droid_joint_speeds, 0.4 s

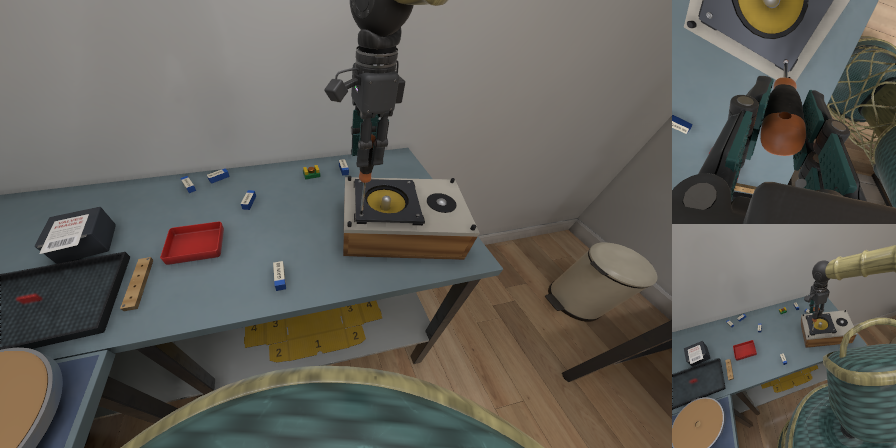R joints 156 17 39 112 -31 -63 124, 598 -28 294, 0 0 -100, -96 -26 0, 31. Torso joints 519. Base. Head 3 46. Camera 129 6 569, 69 4 -72, 6 -100 0

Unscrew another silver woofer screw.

[-0.04, 0.04, 0.05, 0.00, -0.06, -0.03, -0.17, 0.81, -0.002, 0.000, 0.000, 0.000, 0.00, 0.00]
